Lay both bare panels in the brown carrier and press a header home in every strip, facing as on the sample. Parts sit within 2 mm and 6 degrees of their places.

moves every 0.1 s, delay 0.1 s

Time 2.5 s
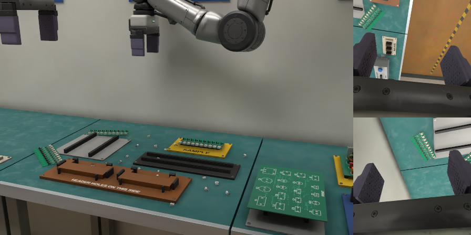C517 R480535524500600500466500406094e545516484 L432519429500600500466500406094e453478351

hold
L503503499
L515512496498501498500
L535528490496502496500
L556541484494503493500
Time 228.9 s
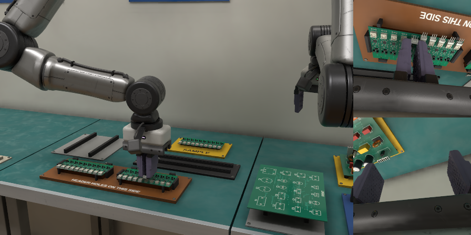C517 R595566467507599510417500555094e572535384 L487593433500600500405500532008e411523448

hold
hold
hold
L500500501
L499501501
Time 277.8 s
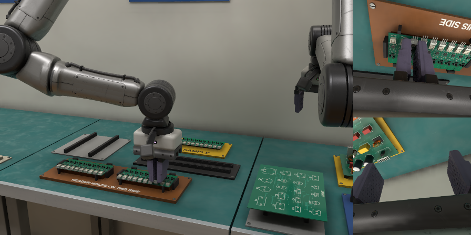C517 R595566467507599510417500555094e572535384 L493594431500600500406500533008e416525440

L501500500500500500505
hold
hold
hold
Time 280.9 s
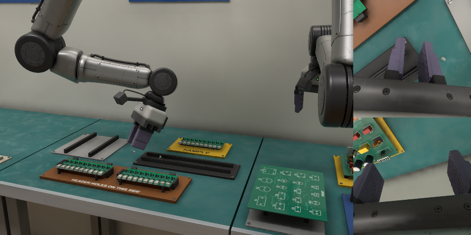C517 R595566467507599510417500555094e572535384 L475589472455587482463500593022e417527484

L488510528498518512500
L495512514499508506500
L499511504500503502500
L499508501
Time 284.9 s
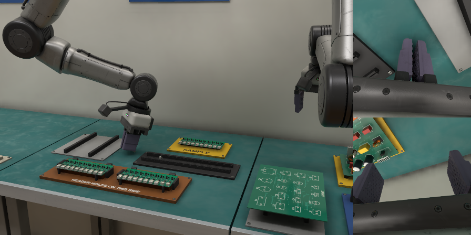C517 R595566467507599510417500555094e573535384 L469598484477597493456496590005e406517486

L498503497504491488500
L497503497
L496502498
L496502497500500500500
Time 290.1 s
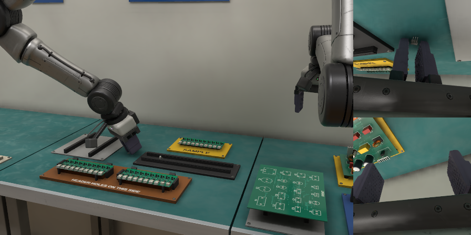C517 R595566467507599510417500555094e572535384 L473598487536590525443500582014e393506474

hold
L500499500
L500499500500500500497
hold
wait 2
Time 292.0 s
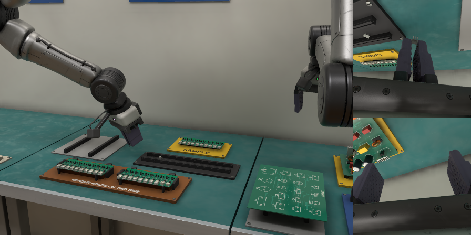C517 R595566467507599511417500555094e573535384 L475591482531592525439500579007e392504472

L523498444491482509500
L524501441490482508500e529528452
L524502441489482508500e531524451
L523502441489481507500e533519450
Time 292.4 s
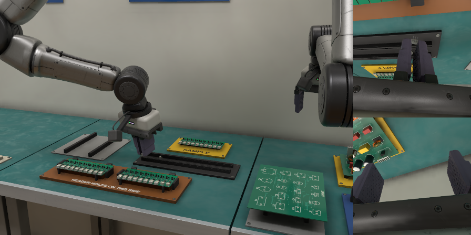C517 R595566467507599510417500555094e573535384 L486589456513598517419501558007e401516453

L523502443489482506500
L519504453490485505500
L514506466492489504500
L508508481496493502500
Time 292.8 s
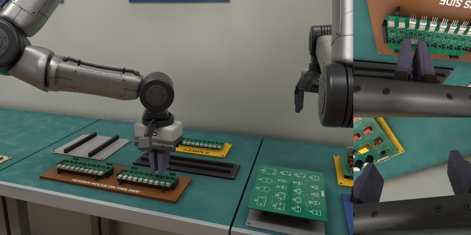C517 R595566467507599510417501555094e573535384 L495591434501600503407500536007e414522433

L503508491498497500500
L500506497
L500504500
L501503501500500500500
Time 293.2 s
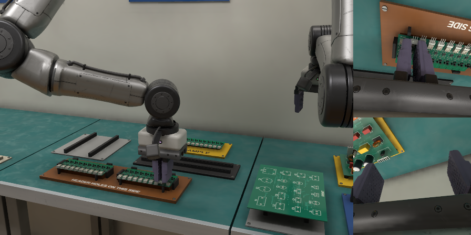C517 R595566467507599510417500555094e572535384 L496593430500600500405500532007e418522428

hold
L500500500
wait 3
L501501500
hold
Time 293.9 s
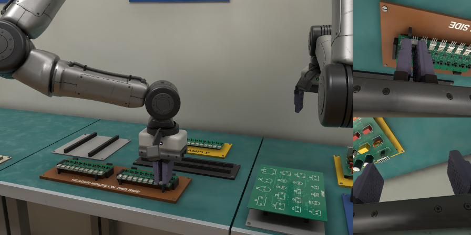C517 R595566467507599510417500555094e572535384 L497594430500600500405500532007e418523429

L500500500500500500505
hold
hold
hold
hold
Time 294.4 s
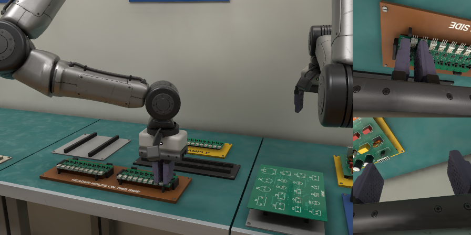C517 R595566467507599510417500555094e572535384 L497594430500600500405500532012e419523429

hold
L500499500
L500498500
L497498501
L494500502500501500500
L495502501
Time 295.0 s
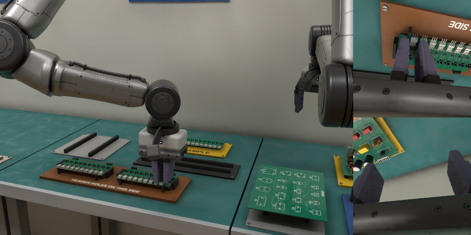C517 R595566467507599510417500555094e572535384 L497594430500600500405500532012e418522429

L498503500
L500506500
L499509500
hold
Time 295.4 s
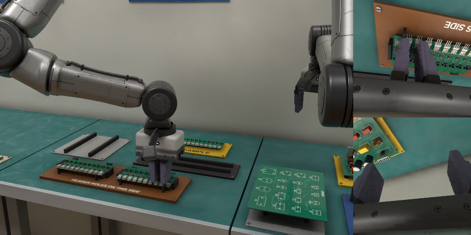C517 R595566467507599510417500555094e572535384 L495594430500600500406500533012e417522429

hold
hold
L499501501500502500500
L500494504501505500488
L501491510502511499500e496503514
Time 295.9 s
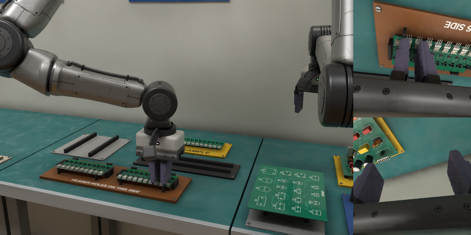C517 R595566467507599510417500555094e572535384 L495594430500600500406500534012e417522429

L501492517503519498500e494505524
L502495527504530497500e493508536
L503496534505540496500e492508548
L503497538505545494500e491506557
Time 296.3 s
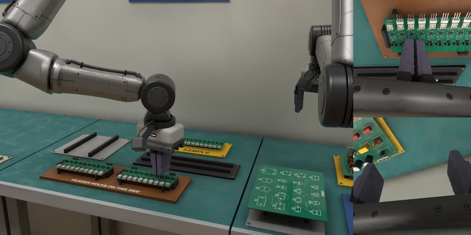C517 R595566467507599510417500555094e573535384 L495591437503600504420500559000e415524439

L503498539504546493500e491501560
L503499539503546493500e492497562
L504500539502546493500
L504503536500543493500
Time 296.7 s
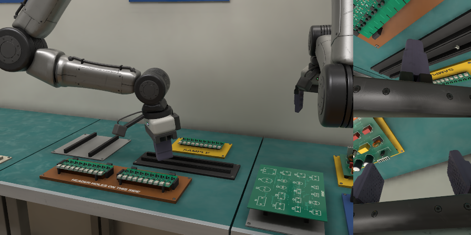C517 R595565467507599510417500555094e572535384 L497590452514599505467500594000e411525465

L503506531499537494500
L501509521499525496500
L501511511499514497500
L501510503
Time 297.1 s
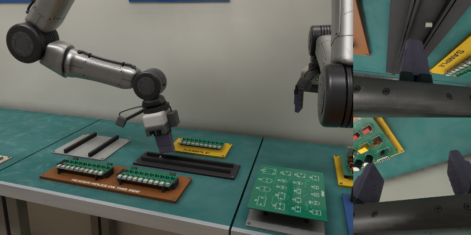C517 R595566467507599511417500555094e572535384 L498593468524597493528500596000e411522486

L500507500500502500500
L500504500
hold
hold
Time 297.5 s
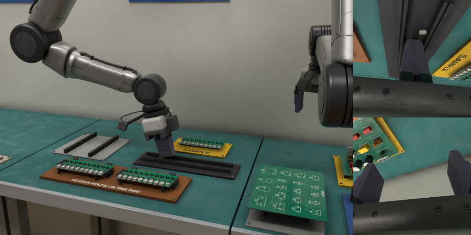C517 R595566467507599510417500555094e573535384 L498596468524597491534500594000e412522487

hold
L501501500500499500500
L501503500
L501504500
L501503500
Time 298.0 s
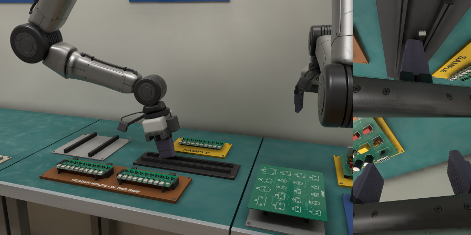C517 R595566467507599510417500555094e573535384 L498596468524597491533500594000e412522487

hold
L500501500
L497501501
L495500502
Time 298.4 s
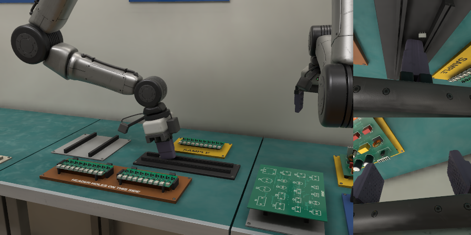C517 R595566467507599510417500555094e573535384 L498597468524597491533500594000e412523487

L493500503
L493500503
L493500502
L493500502
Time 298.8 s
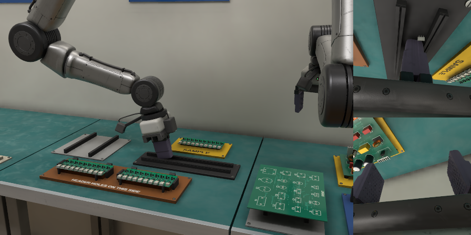C517 R595566467507599510417500555094e573535384 L496597469524597491533500594000e411521487

L494501502
L494501503
L492501503
L492501503
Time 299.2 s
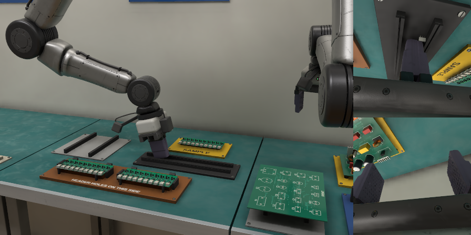C517 R595566467507599510417500555094e573535384 L494597470525597491533500594000e409519488

L493500502
L493501502
L493501502
L493500503
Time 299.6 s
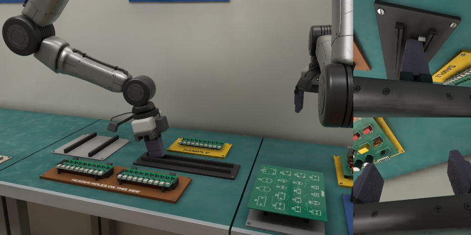C517 R595566467507599510417500555094e573535384 L490597471524597491533500594000e407517488

L494499502
L494500502
L494500502
L494500502
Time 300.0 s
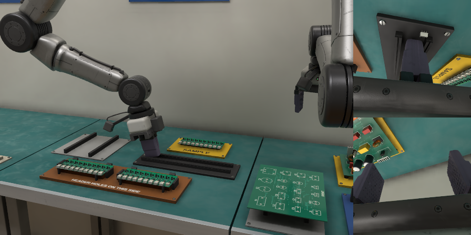C517 R595566467507599510417500555094e572535384 L488597472524597491533500594000e405515489

L497500502
L499500501
L500499500
L500497500500500500534
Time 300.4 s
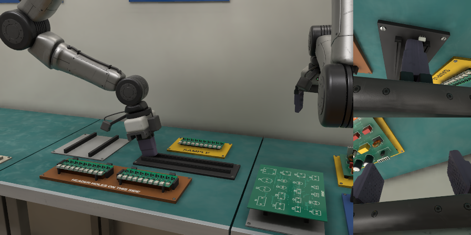C517 R595566467507599510417500555094e572535384 L486597473524597491533500594000e404514489

L500493500
L500490500
L500490500
L500491500
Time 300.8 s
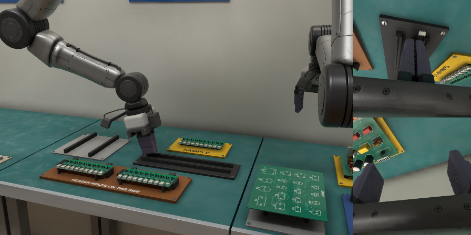C517 R595566467507599510417500555094e572535384 L486595473524597491533500594005e403513489

L500495500
L500498500
hold
hold
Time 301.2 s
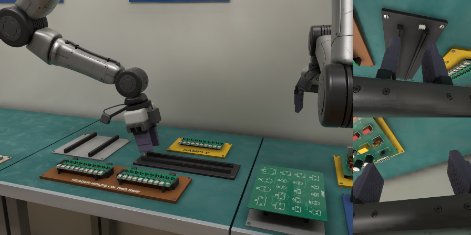C517 R595566467507599510417500555094e572535384 L486592473524597491533500594034e402512490

L500501500500500500466
L501502500
L501504500
L501505500
L500505499
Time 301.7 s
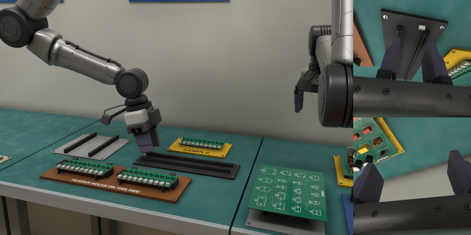C517 R595566467507599510417500555094e572535384 L486593473524597491533500594034e402512490

L500506499
L501506500
L501506500
L501506500
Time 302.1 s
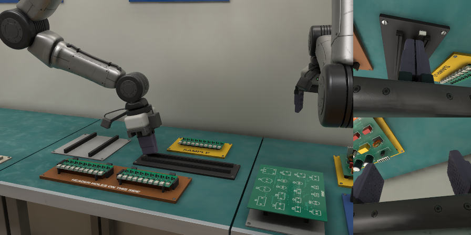C517 R595566467507599510417500555094e573535384 L486595473524597491533500594000e403514489

L500504500
L499502500
L497501501
L496500501
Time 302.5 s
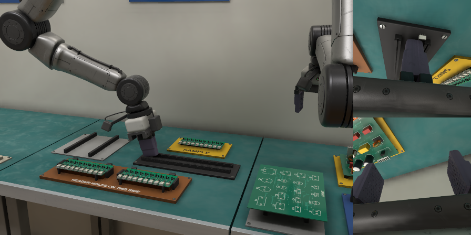C517 R595566467507599510417500555094e572535384 L486597473524597491533500594000e404514489

L496500501
L498500501
hold
hold
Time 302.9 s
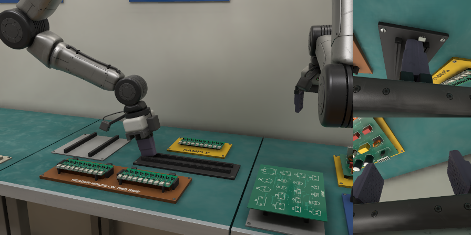C517 R595566467507599510417500555094e573535384 L485597473524597491533500594000e403513489

hold
L499496500
L499491500500498499512
L499487500500491499500
L499485501500483499500
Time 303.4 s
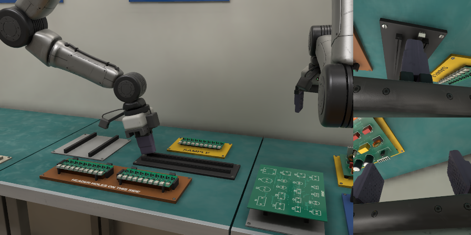C517 R595566467507599510417500555094e572535384 L485595473525596492531500595000e402512489

L498487501500471498500e490494483
L497491502500461498500
L497495502500456497500
L497498501501454497500
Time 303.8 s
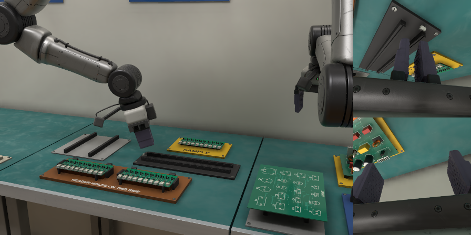C517 R595566467507599510417500555094e573535384 L484590474528596505484500599012e398510482

L496499501501453498500
L496500502502453498500
L496500503502453498500e508509455
L496500502502453498500e512510455
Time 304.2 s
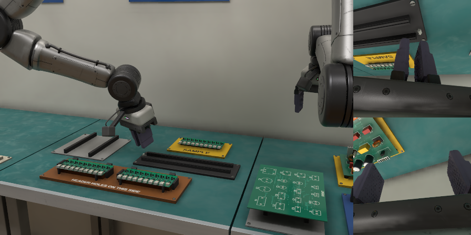C517 R595566467507599510417500555094e573535384 L482589475521595525424500565012e397512463

L497499502503453499500e518512453
L497500501503454500500
L497500501503454500500
L496500502503453500500e533513456
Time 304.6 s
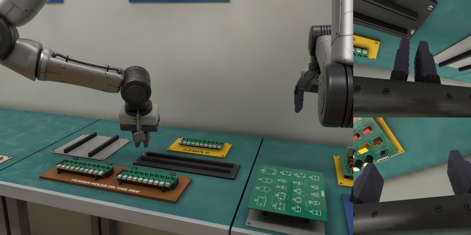C517 R595566467507599510417500555094e572535384 L480589476500593536400500501012e404517443

L496499502503453501500e537513460
L497499503503454501500e542513463
L497500502502454502500
L497502502502454502500e548512473
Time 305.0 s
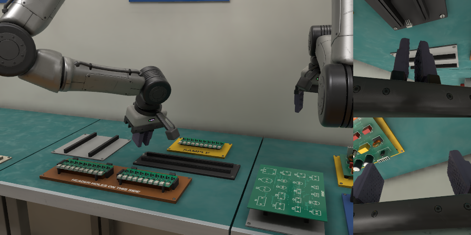C517 R595566467507599510417500555094e572535384 L479589477475592531423500436012e420522425

L497504502502458502500
L497506502501465502500
L498508501500476501500
L500509501500486501500
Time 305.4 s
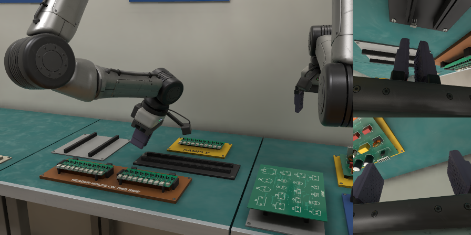C517 R595566467507599510417500555094e572535384 L477591477460590514467500405012e440527416

L500508501500494501500
L500506500e500502503
L500504500
hold
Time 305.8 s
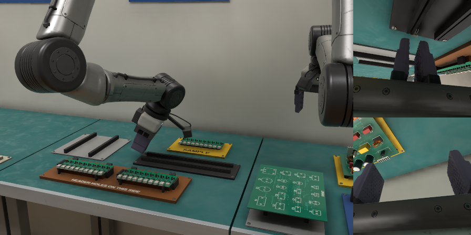C517 R595566467507599510417500555094e572535384 L477594477457590508480500402012e445528416

L500500500
hold
hold
hold
L500502500
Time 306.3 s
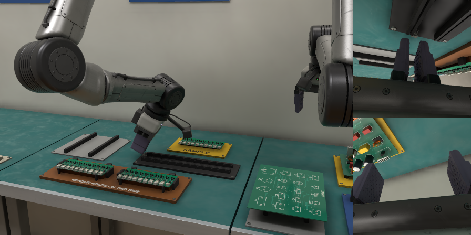C517 R595566467507599510417500555094e572535384 L477594477457590509480500402012e444528416

L500505500501500500500
L500505501
L500503501
hold
